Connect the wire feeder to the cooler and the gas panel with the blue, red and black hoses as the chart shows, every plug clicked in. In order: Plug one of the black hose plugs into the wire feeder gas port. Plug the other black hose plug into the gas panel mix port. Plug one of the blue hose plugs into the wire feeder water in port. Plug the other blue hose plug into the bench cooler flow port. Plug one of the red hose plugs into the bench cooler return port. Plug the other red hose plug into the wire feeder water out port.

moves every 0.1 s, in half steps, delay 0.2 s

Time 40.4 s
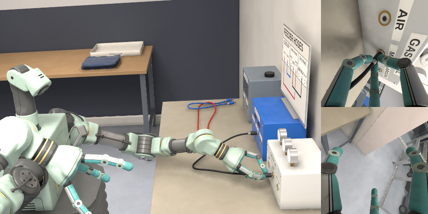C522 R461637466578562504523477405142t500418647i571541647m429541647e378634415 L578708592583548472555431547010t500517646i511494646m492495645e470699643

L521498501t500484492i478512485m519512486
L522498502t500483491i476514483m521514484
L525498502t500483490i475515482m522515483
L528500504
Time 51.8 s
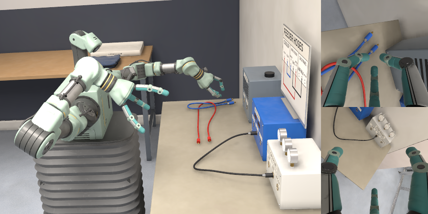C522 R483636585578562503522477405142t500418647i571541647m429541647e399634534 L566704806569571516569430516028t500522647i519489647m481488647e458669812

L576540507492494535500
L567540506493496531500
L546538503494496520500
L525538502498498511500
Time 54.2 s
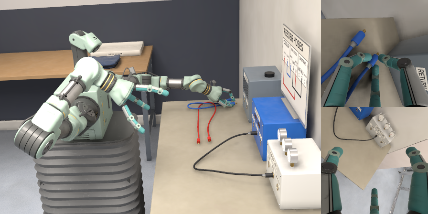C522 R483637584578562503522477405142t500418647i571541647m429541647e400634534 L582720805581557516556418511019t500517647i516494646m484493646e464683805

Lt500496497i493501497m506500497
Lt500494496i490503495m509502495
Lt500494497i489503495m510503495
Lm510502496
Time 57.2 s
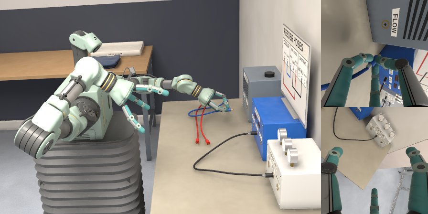C522 R483636584578562503522477405142t500418647i571541647m429541647e399634534 L567704744583552478556425536010t500510644i513496646m487494645e466687803

L477484417482508498500
L479486428487506499500
L485490453489504498500e513512482
Lm511505495
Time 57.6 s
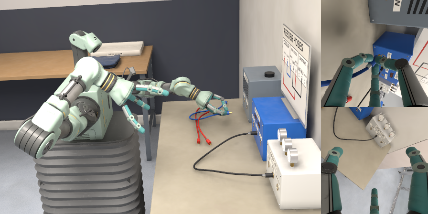C522 R483636584578562503522477405142t500418647i571541647m429541647e399634534 L563702730582549469557429540010t500510644i513496646m487494645e469691798

Li485500493
hold
hold
hold
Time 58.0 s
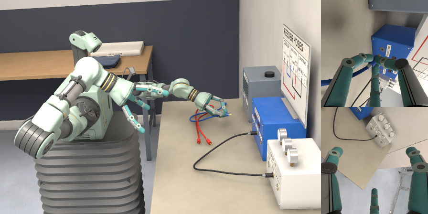C522 R483636584578562503522477405142t500418647i571541647m429541647e399634534 L561701724582547466558430542010t500510644i513496646m487494645e470693796

Li484500492 B500497500
B499487501
Lt500499500m511504494 B498472502
Li485500493m512504494 B497460502
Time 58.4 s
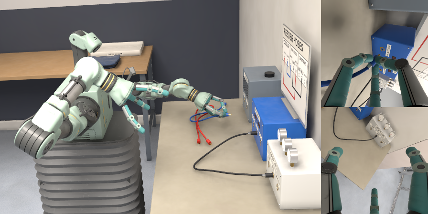C522 R483636584578562503522477405142t500418647i571541647m429541647e399634534 L561701724582546466558430543010t500510644i513496646m486495645e470693796

L497492486502500501500 B497458502
L497494489t500499499 B498467501
B499483501
hold
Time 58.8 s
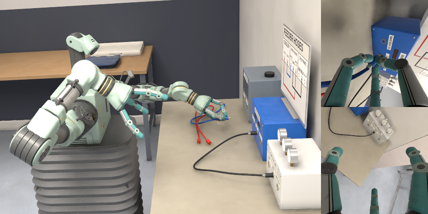C522 R482637571578562504522477405142t500418647i571541647m429541647e399635520 L559701711582547466558430543010t500510644i513495645m486495645e468693783

Lm511504495
Lm512504494
Lt500499500
Lm512503494
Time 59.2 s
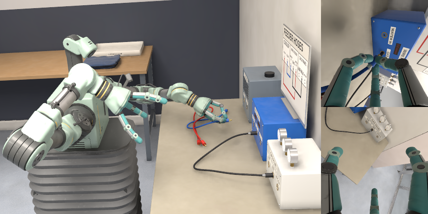C522 R481637567578562504523477405142t500418647i571541647m429541647e398632517 L559701707582547466558431543010t500510644i513495645m486495645e467692780

Lm513503494
hold
Lm512503495
Lm512503494
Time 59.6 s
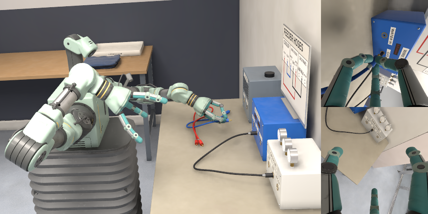C522 R481637567578562504523478405142t500418647i571541647m429541647e398634516 L559701707581547466558431543010t500510644i512495645m486495645e468693779

hold
hold
Lm513503494
hold
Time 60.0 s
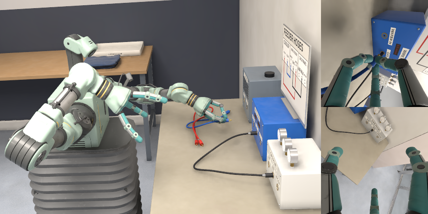C522 R481636568578562504523477405142t500418647i571541647m429541647e398634516 L559701708581547466558431543010t500510644i512495645m486495645e468693779

hold
L509506501
L526516500
L543524499m512503495
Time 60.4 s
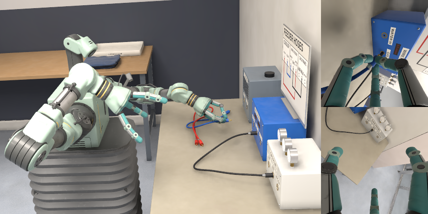C522 R481637567578562504523477405142t500418647i571541647m429541647e398634516 L559701707582547466558431543010t500510644i512495645m486495645e468693779

L556524497m513503494
L560520498
L561512496
L558508498
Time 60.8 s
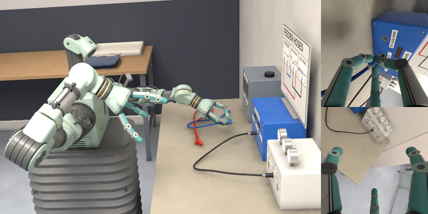C522 R481637567578562504523477405142t500418647i571541647m429541647e398634516 L564704707581547466558431543010t500510644i512495645m486495645e470694777

L550506499t500501500
L538502500
hold
L509498501
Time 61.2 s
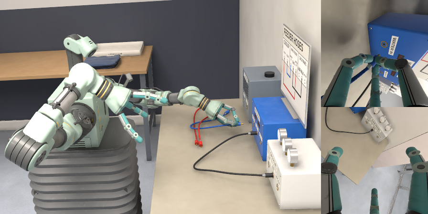C522 R481637567578562504523477405142t500418647i571541647m429541647e398634516 L573707707581547466558431543010t500510644i512495645m486495645e474695772

Lt500496498i490504495m511504495
hold
hold
Li488502494
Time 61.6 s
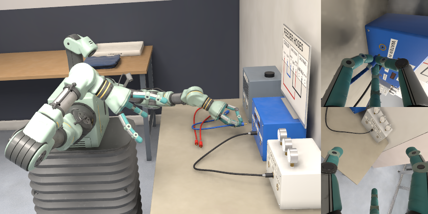C522 R481637567578562504523477405142t500418647i571541647m429541647e398634516 L576707707581547466558431543010t500510644i512495645m486495645e476696770

L504498500499498502500t500494497i483504491m515506492
L517498499501496506500t500491495i479506488m519508489
L527498498501494510500m519509489
L534498498501494510500m519509488
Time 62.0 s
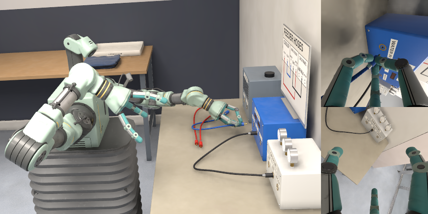C522 R481636567578562504523477405142t500418647i571541647m429541647e398634516 L577707707581547466558431543009t500509643i513497645m487495645e476696770

L532498499499494509500i479505488
L527498498
L521496501
L516498501
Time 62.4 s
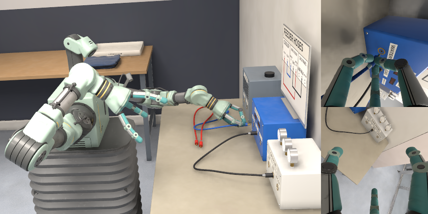C522 R481637567578562504523477405142t500418647i571541647m429541647e398634516 L581708706580551469560433544007t500508643i513497645m487495645e480694767

L514498500i478505487
L514498500
L514496500i478504487
L516496501t500494497m520508488
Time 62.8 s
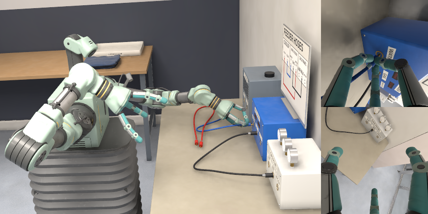C522 R481637567578562504523477405142t500418647i571541647m429541647e398634516 L584708706580552469560434545007t500508643i512497645m487495645e482693765

L516496501
Lm520509488
hold
Li478505487
